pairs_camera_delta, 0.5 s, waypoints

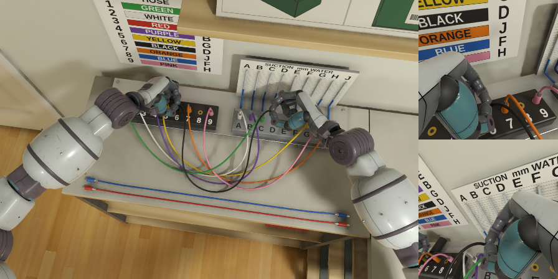R 179 -80 1043, -82 8 57, 15 -93 34, 0, tips 24 48 134, 28 65 136, 9 56 78. L -102 -108 1131, 47 37 80, -15 93 -34, 0, tips 22 -48 134, 28 -64 135, 9 -56 78. Base. Camera 1094, -1 -35 -94

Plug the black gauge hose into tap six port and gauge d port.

R: position x=-1 y=-1 z=+2 rotation rx=-0.2 ry=+0.0 rz=+0.0 thumb thumb_x=+2 thumb_y=+11 thumb_z=-6 index index_x=+2 index_y=-10 index_z=-6 middle middle_x=+0 middle_y=+0 middle_z=+0 | L: position x=+0 y=+0 z=-1 rotation rx=-0.7 ry=-0.3 rz=+0.1 thumb thumb_x=+5 thumb_y=-23 thumb_z=-13 index index_x=+4 index_y=+20 index_z=-14 middle middle_x=+0 middle_y=+0 middle_z=+0 | base forward=+1 left=+0 turn_left=+0.0
